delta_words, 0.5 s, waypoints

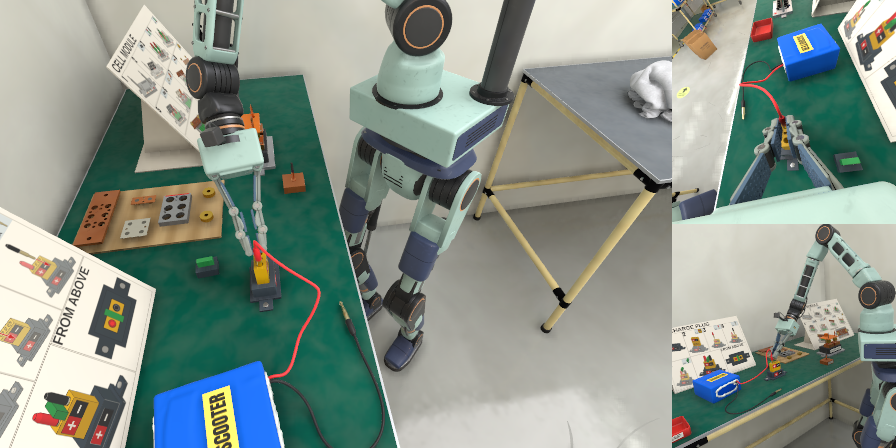R -142 476 428, 23 70 -68, -95 1 -32, 10. Base. Camera 585, -1 71 70, 100 1 0

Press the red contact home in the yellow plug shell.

R down 12 tipaway 0 close 10 B500500500
